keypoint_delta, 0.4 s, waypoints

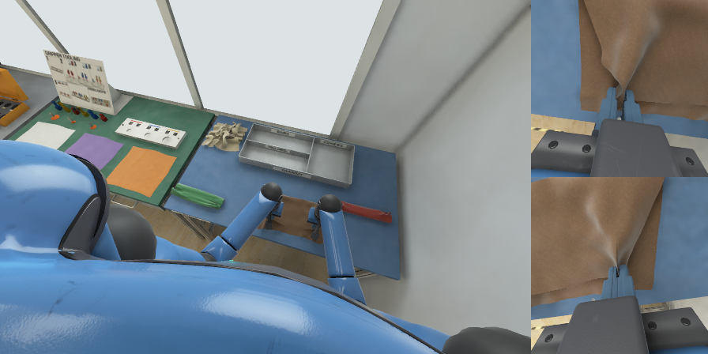R 215 852 263, 0 100 0, 96 0 -29, 3. L 22 851 308, 1 100 0, 96 0 -28, 12. Base. Camera 896, 0 86 51, 100 0 0

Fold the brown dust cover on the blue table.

R495506485505501498496501501 L496507485494500502505500499 B500500500
